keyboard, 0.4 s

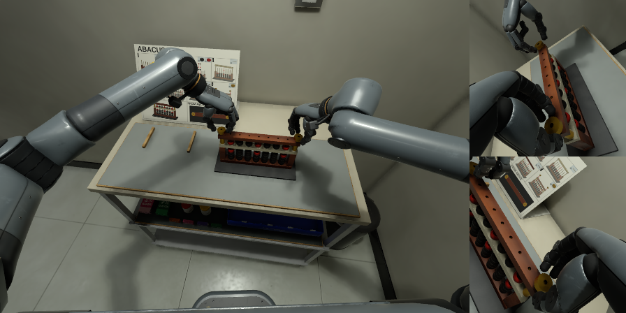R 194 450 432, 1 100 0, -34 0 94, 30, tips 17 23 123, 26 69 125, 6 70 125, -13 40 64. L -43 448 465, -1 100 0, -100 -1 -8, 28, tips 17 -25 124, 26 -70 125, 6 -69 125, -13 -41 60. Camera 633, 0 79 62, 100 0 0

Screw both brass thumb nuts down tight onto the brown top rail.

R> d1 f1 s1 q37 x1 thumb 0 1 1 ring 0 0 1 L> q36 ring 0 1 3
